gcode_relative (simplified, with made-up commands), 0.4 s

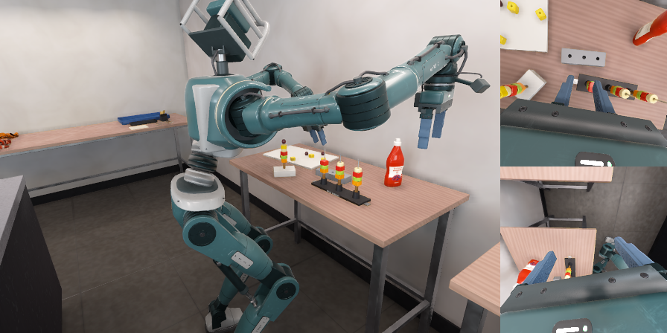R 468 -408 306, 0 0 -100, -87 -50 0, 110. L 425 75 189, 41 10 -90, 25 -97 0, 36. Base. Camera -161 -979 518, 24 91 -34, 96 -28 -6

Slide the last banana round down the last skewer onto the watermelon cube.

T2 G91 G1 X8.1 Y91.5 Z-18.0 A-0.1 B-0.1 C-0.8 S36.2
